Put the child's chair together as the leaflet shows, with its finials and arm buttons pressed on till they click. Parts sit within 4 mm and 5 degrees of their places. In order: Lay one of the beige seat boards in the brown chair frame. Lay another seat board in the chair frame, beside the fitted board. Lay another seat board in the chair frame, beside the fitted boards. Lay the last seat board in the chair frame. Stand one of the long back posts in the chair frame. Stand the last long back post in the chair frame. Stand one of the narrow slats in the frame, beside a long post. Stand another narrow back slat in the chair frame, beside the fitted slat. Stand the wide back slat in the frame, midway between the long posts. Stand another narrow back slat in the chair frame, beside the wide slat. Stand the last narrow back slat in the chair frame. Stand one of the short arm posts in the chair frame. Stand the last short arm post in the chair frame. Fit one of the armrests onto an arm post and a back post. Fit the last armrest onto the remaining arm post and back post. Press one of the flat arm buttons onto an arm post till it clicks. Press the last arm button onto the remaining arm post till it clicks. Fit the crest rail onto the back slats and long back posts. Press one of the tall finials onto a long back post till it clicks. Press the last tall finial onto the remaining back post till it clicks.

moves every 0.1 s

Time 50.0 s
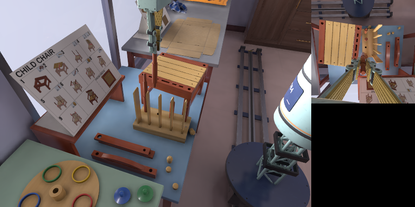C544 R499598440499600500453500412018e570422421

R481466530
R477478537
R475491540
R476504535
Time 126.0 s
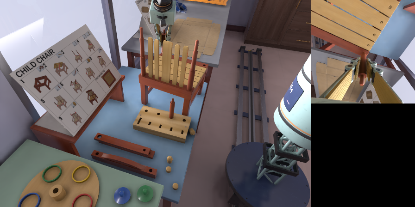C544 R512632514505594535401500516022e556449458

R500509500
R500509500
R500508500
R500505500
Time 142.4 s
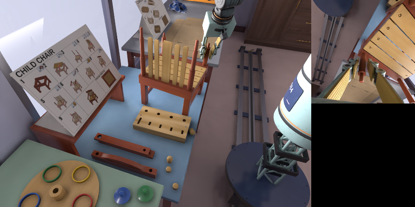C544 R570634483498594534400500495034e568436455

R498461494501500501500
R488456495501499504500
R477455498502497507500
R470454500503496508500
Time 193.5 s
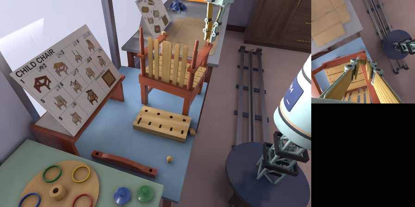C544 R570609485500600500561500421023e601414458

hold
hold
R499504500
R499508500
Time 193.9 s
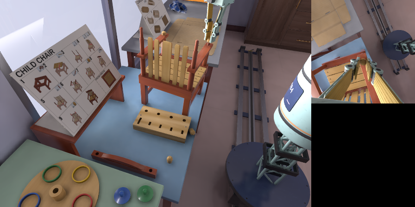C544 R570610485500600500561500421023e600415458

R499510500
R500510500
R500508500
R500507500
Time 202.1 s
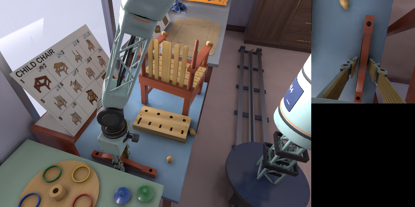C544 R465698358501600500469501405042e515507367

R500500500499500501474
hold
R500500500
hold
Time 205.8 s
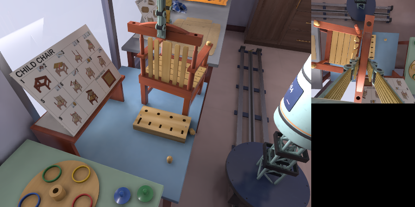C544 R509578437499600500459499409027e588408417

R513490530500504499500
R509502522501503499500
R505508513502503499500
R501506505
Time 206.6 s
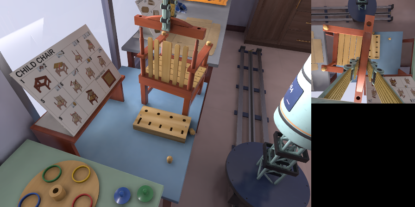C544 R513578447500600500454500411027e590408422

R500509499
R499513499
R500514499
R500513499
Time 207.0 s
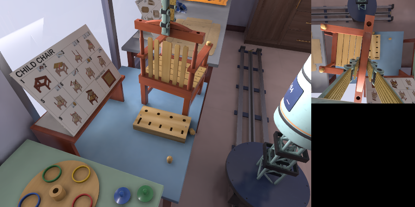C544 R513584447500600500454500411027e587410423

R499510499
R499508499
R499508499
R500508499
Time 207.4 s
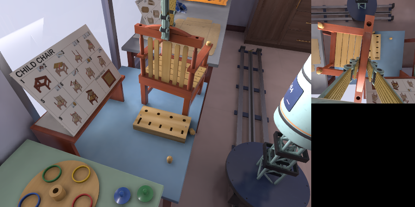C544 R513588446500600500454500411027e584412423

R500506500
R500506500
R500507500
R500507501
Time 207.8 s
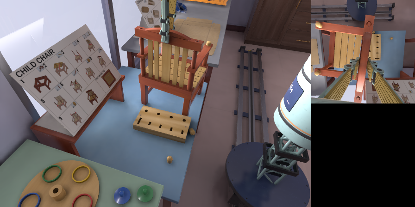C544 R513591446500600500454500411027e582414424

R501507502
hold
hold
hold
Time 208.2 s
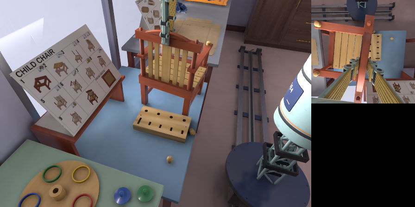C544 R513593447500600500454500411027e581415425

R500500500
hold
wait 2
R500499500500500500512
R500500500
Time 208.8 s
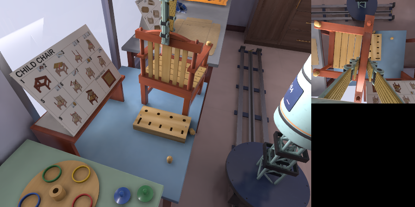C544 R513593447500600500454500411027e581415425

hold
hold
hold
hold
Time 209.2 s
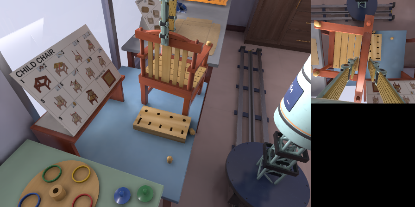C544 R513593447500600500454500411040e581415425

R500492500
R500482500
R501470500
R500464497
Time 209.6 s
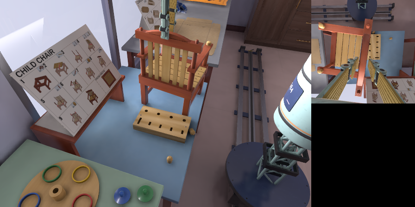C544 R513584447499600500454500411040e586411423

R498466483
R495475467
R495497457
R498517454
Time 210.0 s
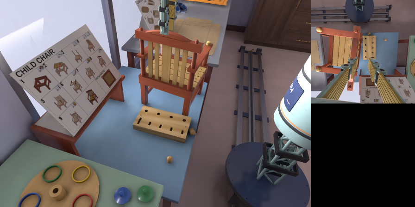C544 R512577432500600501454501411040e591406415

R500533458
R501540464499500500503
R503544469
R503547471
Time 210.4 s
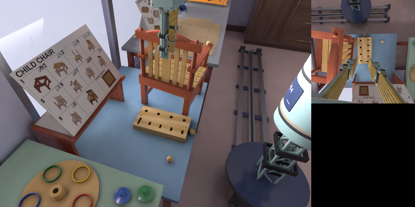C544 R512595417500600502453502412043e580412408

R504548473
R504547474
R504547474
R504547473
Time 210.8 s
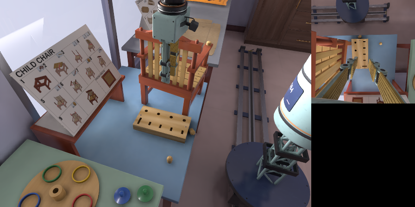C544 R514615406501600501453501411043e566423403

R504548474
R504547473
R504547472
R504546472
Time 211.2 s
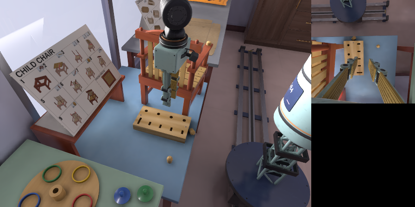C544 R515633396501600501453501412043e551437395

R503545471
R503545470
R503545469
R503545470
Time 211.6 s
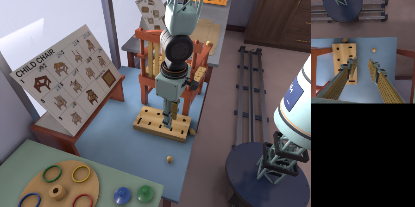C544 R516655382501600501453501412043e539453384

R502545469
R501544469
R502541472
R502538476
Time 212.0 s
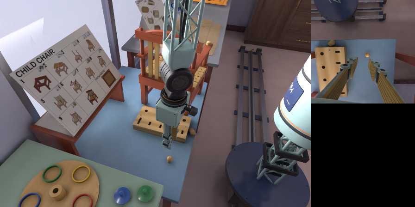C544 R516674369501600500454501411043e529470372

R502533481
R501526487
R500519493
R501513497
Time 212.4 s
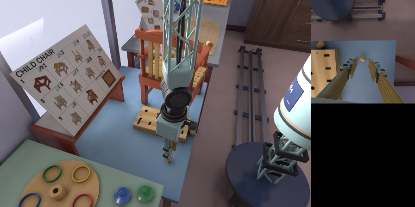C544 R517684364501600500453500412043e525481366

R501507499
hold
hold
hold
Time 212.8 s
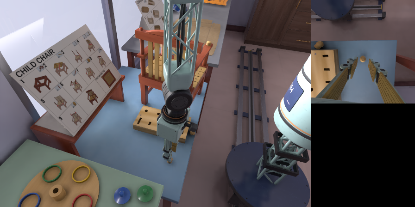C544 R517685364500600500454500411043e524483365

R500508501
R500516501
R500523501
R500524500
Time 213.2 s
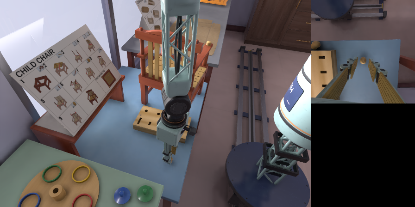C544 R517692364500600500453501411043e522489365

R499521500
R500514500
R500506500
hold
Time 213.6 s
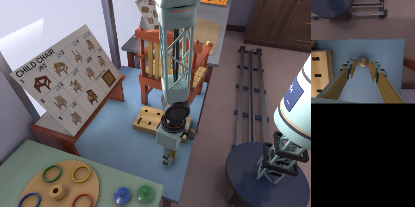C544 R517698364500600500454500411043e520495364

hold
R501500500500500500474
hold
R500500500
hold
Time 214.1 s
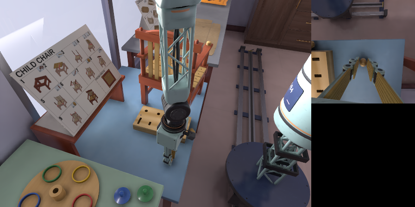C544 R517698364500600500454500411031e520495364

hold
hold
hold
hold
R499492502
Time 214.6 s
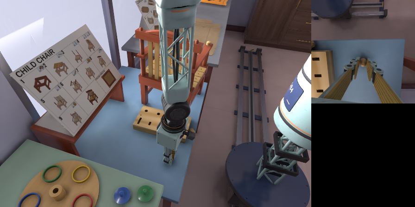C544 R517697364500600500454500411025e520495364

R498484506
R495473514
R491466522
R489460528
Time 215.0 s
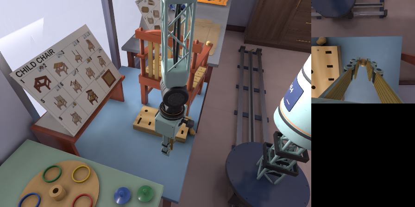C544 R514685371499600500454500411025e522485371

R488458531500500499500
R488458532
R489458531
R488458531
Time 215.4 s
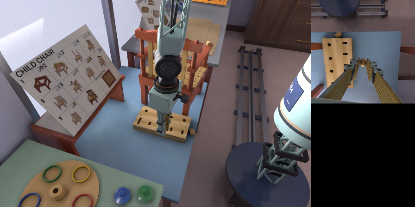C544 R509666385499600500454499411025e529468385

R488457531
R487457531
R488457530
R488456530
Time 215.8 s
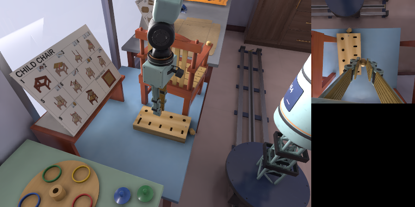C544 R504648398500600499454499411025e538452396

R488456530
R488457530
R487457530
R488456529
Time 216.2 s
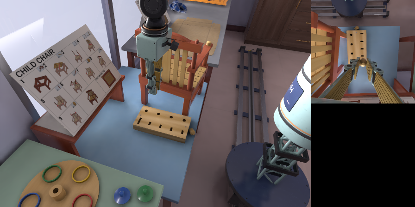C544 R499631409500600499454499411025e549439406

R487456529
R488456529
R488456529
R488456530
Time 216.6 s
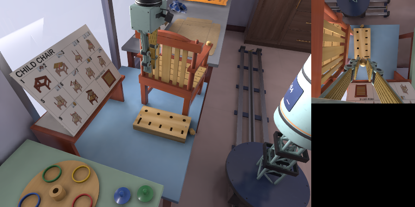C544 R494609423500600500454499411025e560429412

R488456530
R488457530
R489457531
R489458532
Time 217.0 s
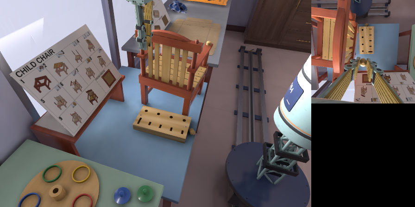C544 R489591437500600500454500411025e569422418

R489459533
R489463537
R489470540
R492483539
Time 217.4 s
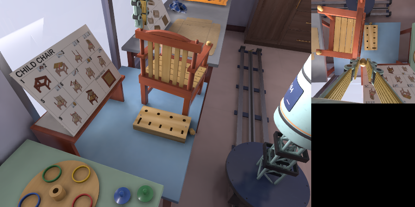C544 R485576453500600499454499411025e574419424

R495497534
R496508525
R498511514
R499508505
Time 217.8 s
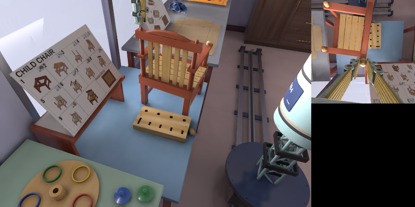C544 R484578462500600499454499411025e572422431

hold
hold
hold
R500503500
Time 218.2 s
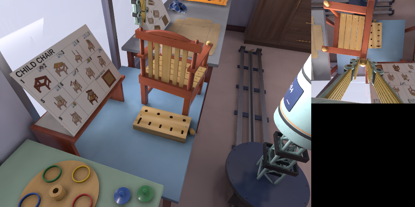C544 R484579462500600500454500411025e572422430

R501507500
R501509500
R500509500
R500508500
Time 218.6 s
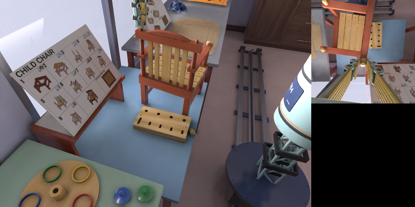C544 R484582462500600500454500411025e571424431

R500508500
R500506500
R500506500
R500507500
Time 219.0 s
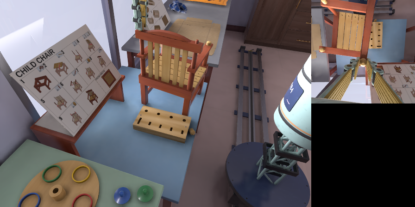C544 R484584462500600500454500411025e570424431

R500508500
R500509500
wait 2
R500505500
R500502500
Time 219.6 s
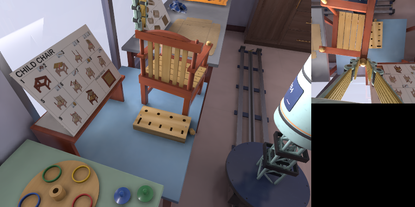C544 R484584462500600500454500411025e570425431

R501499499
R501496499
R500495500
hold
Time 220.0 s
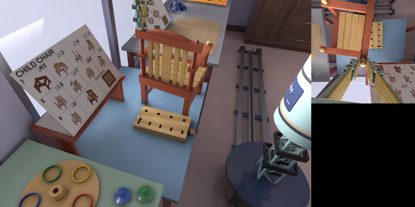C544 R484583462500600500454500411025e570424431

hold
hold
R500502500
R500504500
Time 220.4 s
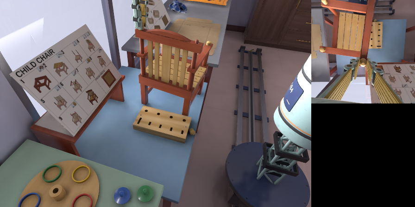C544 R484583462500600500454500411025e570424431

R500504500
R500501500500500500515
hold
hold
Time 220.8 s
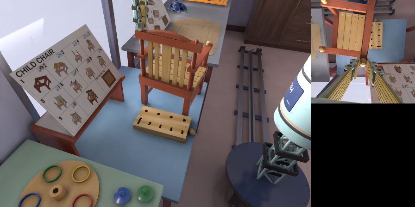C544 R484584462500600500454500411026e570425431

hold
hold
hold
hold
hold
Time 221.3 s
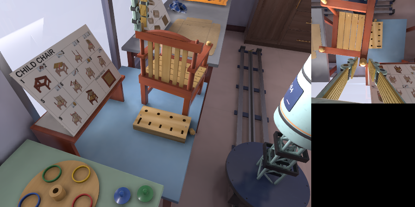C544 R484584462500600500454500411041e570425431

R500491500
R501481498
R505469492
R509466484500499500503
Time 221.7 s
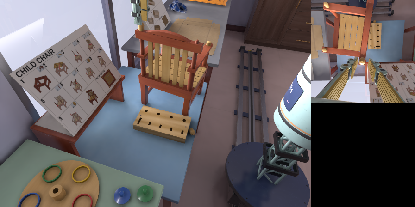C544 R485575460500600500454500411041e574421429

R516479469500498500500
R520500457500498500504
R520518453500498499500
R520526455499498499500
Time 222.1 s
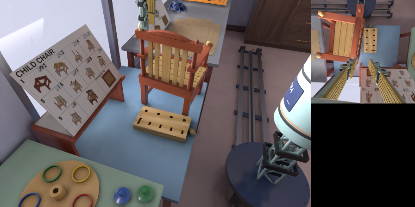C544 R493576442499600501457501410045e580414420

R519532458499498499500
R519535460
R520538463498498499500
R520540466498498499503
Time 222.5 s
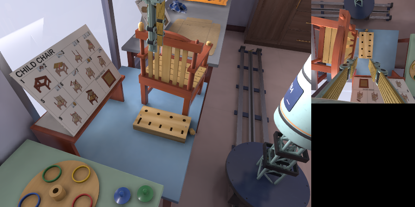C544 R501590427500600501458501409045e577415412

R520542468
R520542470499499500500
R521544473499498500500
R521545475
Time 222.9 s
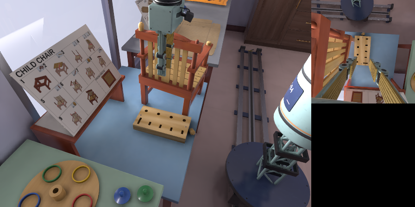C544 R511611413500600501461501408048e568421407

R522546478499498500500
R523547480
R524548483499498500503
R524548485
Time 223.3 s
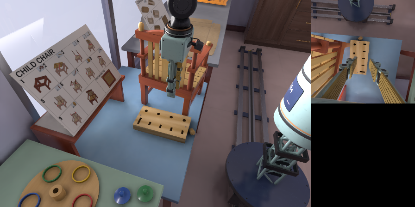C544 R520632404500600501463501407048e556432402

R524548488499498500500
R525549490
R526549494499498500500
R526549496
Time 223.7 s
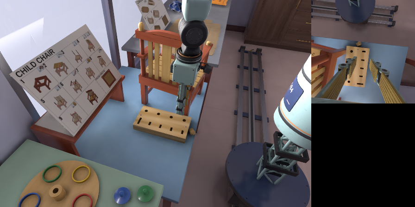C544 R531653401500600500466500406050e541448400

R526549499500498500500
R527549501500498500500
R526547504500498501500
R524544506
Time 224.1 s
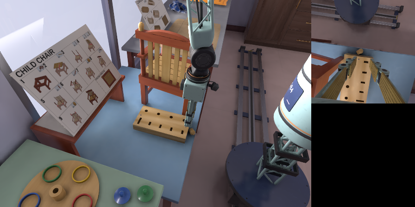C544 R542674402500600500468500405051e528470402

R520537507500499500500
R515528506500499500500
R511521504500499500500
R506515503500499500500
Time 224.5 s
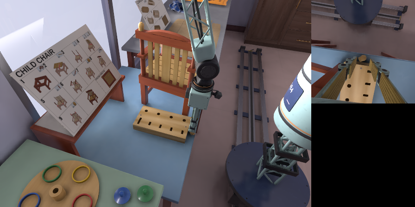C544 R548686404500600500470500405051e520486406

R503508502
hold
hold
hold
R500505500
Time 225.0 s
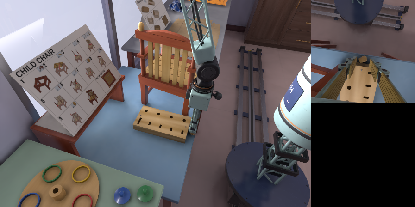C544 R549687404500600500470500405051e519488407

R500511501500500500497
R500515501
R501516500500501500500
R500516500
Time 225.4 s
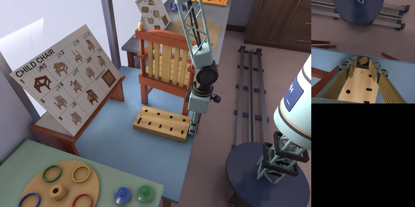C544 R549693405500600500469500405048e517495407

R500515500
R500512500
R500509500
R500505500
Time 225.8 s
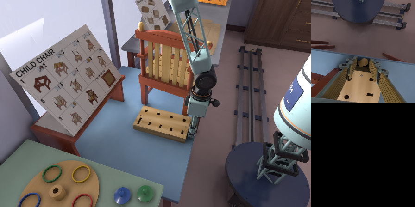C544 R549698404500600500469500405048e515501407

hold
hold
R500500500500500500480
hold
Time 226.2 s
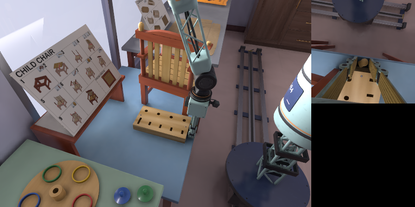C544 R549699404500600500469500405041e515501407

hold
hold
hold
hold
R500500500500500500490
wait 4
R500494498
